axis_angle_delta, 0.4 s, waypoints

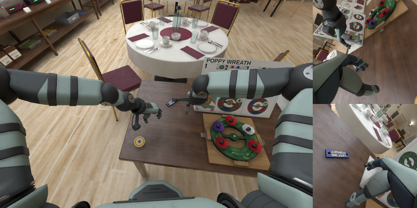R 525 -193 84, 0 1 -100, 94 -33 -1, 81, tips 13 -11 103, 20 89 104, 6 89 105, -8 34 55. L 438 0 98, 1 0 -100, -43 90 -1, 50, tips 12 -8 105, 20 -70 105, 6 -71 105, -8 -34 56. Base. Camera 130 -4 604, 62 -3 -79, -5 -100 0

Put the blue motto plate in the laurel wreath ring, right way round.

right position: 5.9 4.8 -2.5; rotation: 0.00 0.01 -1.00 25.0; thumb: 0.0 0.0 0.0; index: 0.0 0.0 0.0; middle: 0.0 0.0 0.0; ring: 0.0 0.0 0.0
left position: 0.0 0.0 0.0; rotation: 0.19 -0.94 -0.30 0.1; gripper: 5.0; thumb: 0.0 0.1 0.0; index: 0.0 0.0 0.0; middle: 0.0 0.0 0.0; ring: 0.0 0.0 -0.1
base: 0.0 0.0 0.0
